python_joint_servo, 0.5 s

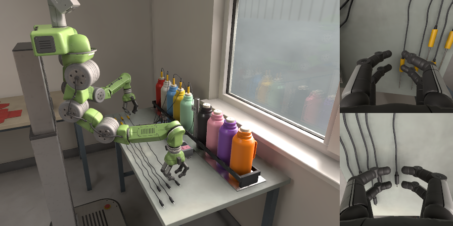R joints 29 -22 63 57 42 -120 10, 415 -383 27, 0 1 -100, 100 4 0, 20, tips 18 -18 130, 18 18 130, -18 18 131, -18 -18 131. L joints 36 -9 59 52 54 -128 15, 444 417 59, 6 -13 -99, -100 -6 -5, 21, tips 19 19 147, 18 -18 147, -18 -18 147, -18 19 147. Torso joints 688. Base. Camera -20 -1279 791, 39 83 -39, 91 -42 -1
right.servo_j([0.514, -0.383, 1.097, 0.989, 0.728, -2.102, 0.168])
right.gripper.move(0.020)
right.move_thumb(0.018, -0.018, 0.130)
right.move_index(0.018, 0.018, 0.130)
right.move_middle(-0.018, 0.018, 0.131)
right.move_ring(-0.018, -0.018, 0.131)
left.servo_j([0.629, -0.165, 1.021, 0.907, 0.951, -2.241, 0.257])
left.gripper.move(0.021)
left.move_thumb(0.019, 0.019, 0.147)
left.move_index(0.018, -0.018, 0.147)
left.move_middle(-0.018, -0.018, 0.147)
left.move_ring(-0.018, 0.019, 0.147)
torso.move(0.688)
base.move(0.000, 0.000, 0.000)

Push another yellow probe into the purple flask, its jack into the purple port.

right.servo_j([0.509, -0.382, 1.096, 0.988, 0.723, -2.103, 0.170])
right.move_thumb(0.018, -0.018, 0.131)
left.servo_j([0.608, -0.179, 0.965, 0.974, 0.775, -2.197, 0.160])
left.move_thumb(0.019, 0.018, 0.147)
left.move_middle(-0.018, -0.019, 0.147)
